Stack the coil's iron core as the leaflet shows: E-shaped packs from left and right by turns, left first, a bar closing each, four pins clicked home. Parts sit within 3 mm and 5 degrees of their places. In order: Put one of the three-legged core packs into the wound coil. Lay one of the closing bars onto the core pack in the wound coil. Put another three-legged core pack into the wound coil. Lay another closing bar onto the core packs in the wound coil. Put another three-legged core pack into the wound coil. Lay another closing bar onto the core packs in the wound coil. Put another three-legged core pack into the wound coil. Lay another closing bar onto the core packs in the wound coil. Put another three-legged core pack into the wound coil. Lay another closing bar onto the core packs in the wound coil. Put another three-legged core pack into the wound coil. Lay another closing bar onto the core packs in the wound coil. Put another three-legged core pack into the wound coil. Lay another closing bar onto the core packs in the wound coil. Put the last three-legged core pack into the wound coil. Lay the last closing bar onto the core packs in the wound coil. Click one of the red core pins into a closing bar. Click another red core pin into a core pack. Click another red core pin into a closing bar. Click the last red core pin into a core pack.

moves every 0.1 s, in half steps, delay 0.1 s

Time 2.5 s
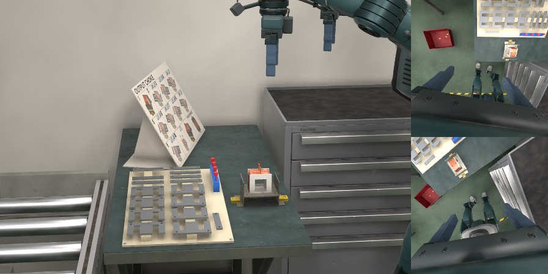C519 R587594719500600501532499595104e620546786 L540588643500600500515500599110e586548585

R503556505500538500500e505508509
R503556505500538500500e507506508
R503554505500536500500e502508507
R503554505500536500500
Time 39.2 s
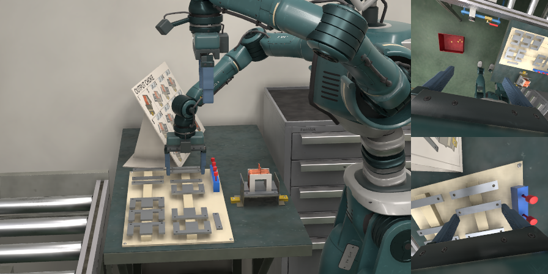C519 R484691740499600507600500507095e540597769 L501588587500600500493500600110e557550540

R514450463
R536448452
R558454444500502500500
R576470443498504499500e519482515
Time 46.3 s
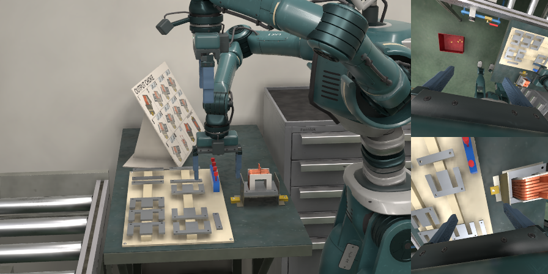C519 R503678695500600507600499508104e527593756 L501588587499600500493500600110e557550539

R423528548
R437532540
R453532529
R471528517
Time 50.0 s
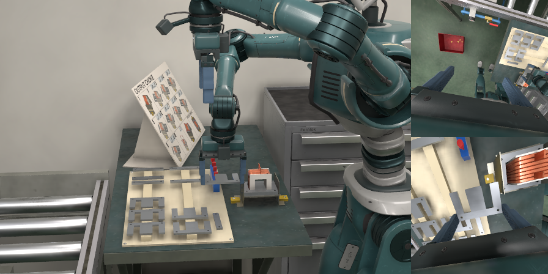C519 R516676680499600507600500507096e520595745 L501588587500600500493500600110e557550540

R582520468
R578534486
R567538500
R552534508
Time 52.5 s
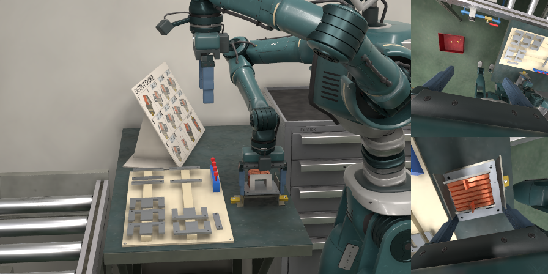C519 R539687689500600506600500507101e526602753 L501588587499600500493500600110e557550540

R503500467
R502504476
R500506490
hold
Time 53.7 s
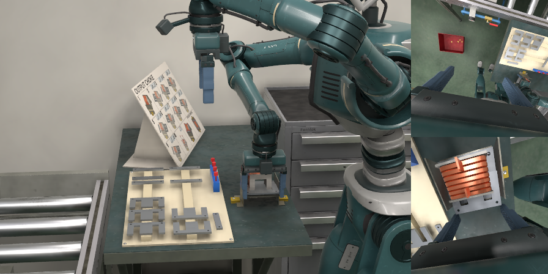C519 R540688685500600506600500507091e524604749 L501588587499600500493500600110e557550540

R498500524
R498500519
hold
R500500503
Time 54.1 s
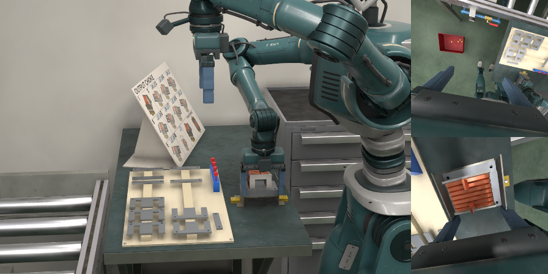C519 R539688689500600506600500507091e526603753 L501588587499600500493500600110e557550540

hold
R500500503
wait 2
R494492495
R484484487503500500513
R465476482
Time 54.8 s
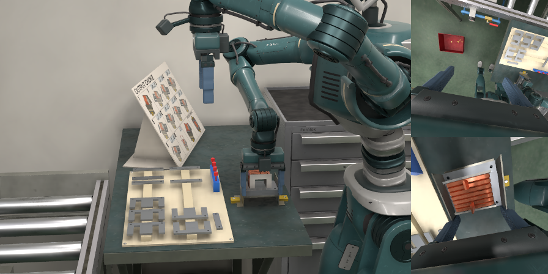C519 R538687688500600506600499507091e525602752 L501588587499600500493500600110e557550540

R447470483e488470490
R431464491497500500500e496462505
R419464502494500501500e506462515
R417472521493500499500
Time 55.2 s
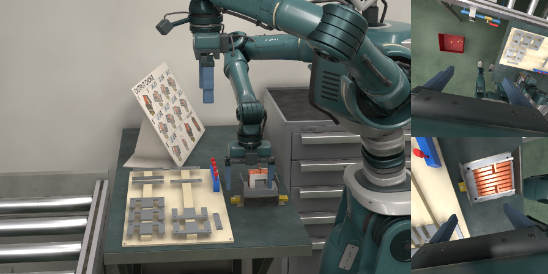C519 R526680686500600506600500507104e524594753 L501589587499600500493500600110e557550540

R419480540493498499500
R427492559494498501500
R437502572494500501500
R442504579494500501500
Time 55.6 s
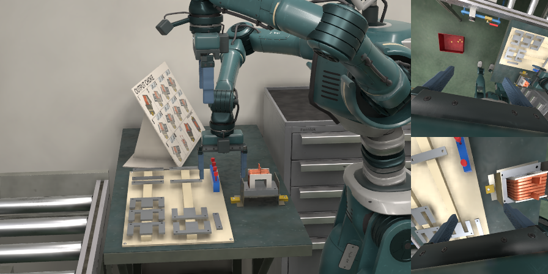C519 R508677696500600501600500508104e532591762 L501589587499600500493500600110e557550539

R443504580494500501500
R445506579496500499500
R444510576496500499500
R446514574496500502500
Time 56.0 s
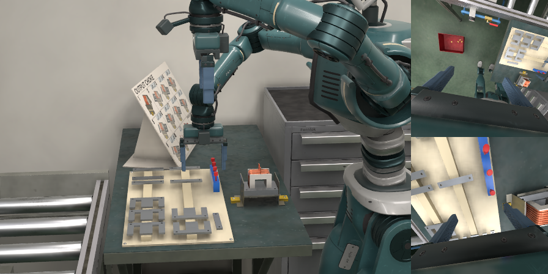C519 R496678713501600496600499508104e539592769 L501588587499600500493500600110e557550539

R452520572496498502500e511506509
R464530561497498500500e502506501
R473532543497500500500
R487530523
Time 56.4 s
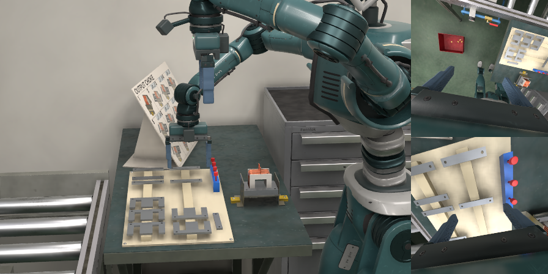C519 R486683728501600493600500508104e540594770 L501588587499600500493500600110e557550540

R494522511
R499512504
hold
hold
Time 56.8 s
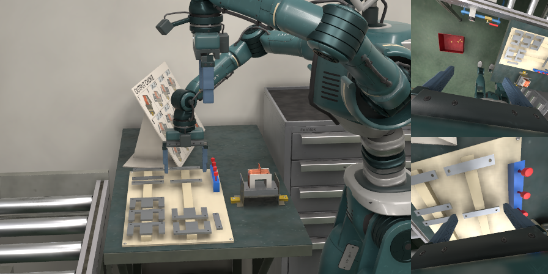C519 R485687730500600493600500508104e540595769 L501588587499600500493500600110e557550540

hold
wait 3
R501514498
R503528497500502500500
R503530497
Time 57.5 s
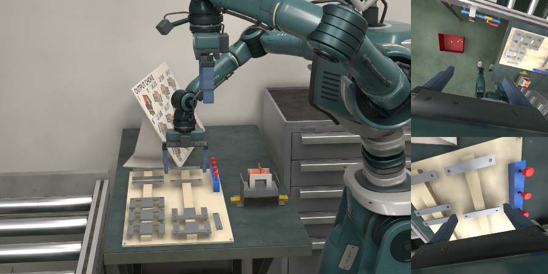C519 R485689730500600493600500508104e539596768 L501588587499600500493500600110e557550540

R501522498
R500512500
R499506502
hold
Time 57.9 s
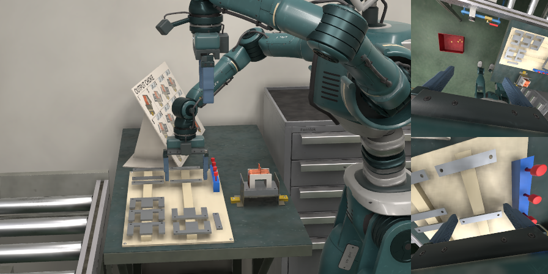C519 R485694729500600493600500507104e538598768 L501588587499600500493500600110e557550540

hold
R501500498500500500460
R501500498500500500460
R500500500500500500460
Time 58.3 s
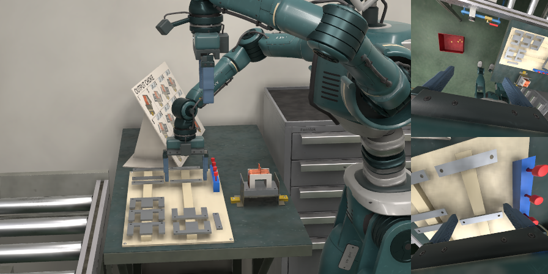C519 R485694729500600493600500507098e538598768 L501588587499600500493500600110e557550540

R500500500500500500490
R500498500500500500490
R500488500500500500490
R503476500
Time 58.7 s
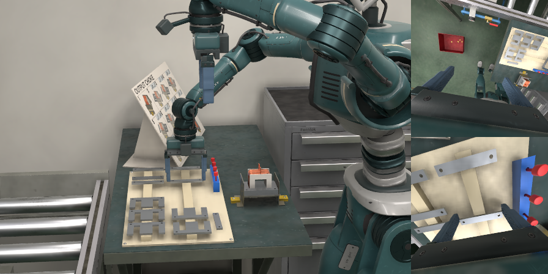C519 R485693729501600493600500507095e539597768 L501588587499600500493500600110e557550540

R514460496
R526446493500498500500
R547444489
R570454487500496500500
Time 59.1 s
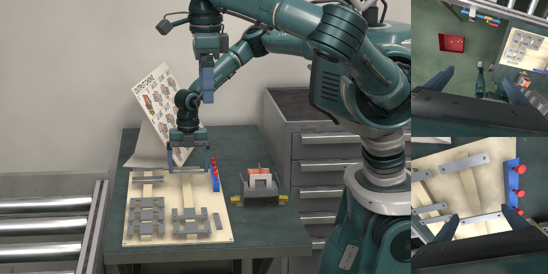C519 R489684728500600493600501508095e545593773 L501588587500600500493500600110e557550540

R588476486
R598494486500496497500e555494531
R601504486500496497500e550498524
R599506485e551500523
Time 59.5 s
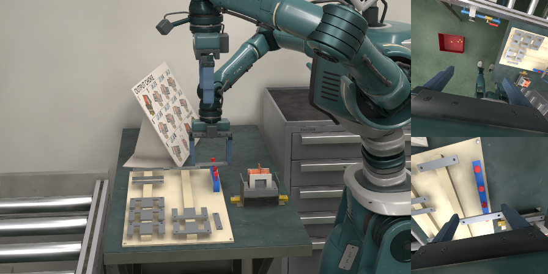C519 R509679725500600493599500511095e557591780 L501588587499600500493500600110e557550540

R598512484498498499500
R592516481
R575524480500498500500
R553530481
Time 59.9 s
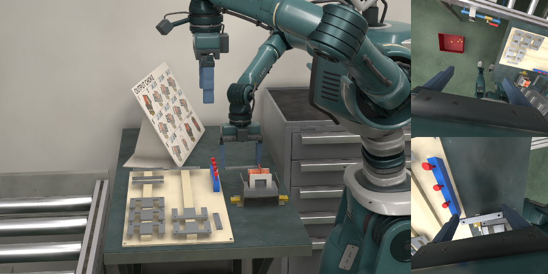C519 R530682721501600492599500512095e565593783 L501588587500600500493500600110e557550540

R535526485500498497500
R520516488
R509508492500500500500
hold
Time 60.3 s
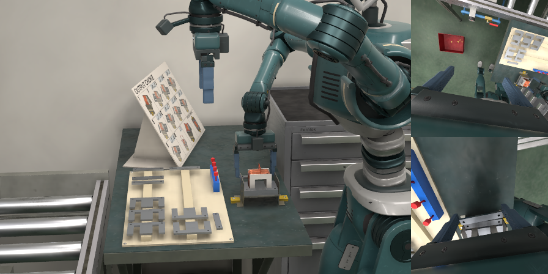C519 R537687718501600492599500513095e564595782 L501588587499600500493500600110e557550540

R500500500
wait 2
R499500494
R502502488
R499502489
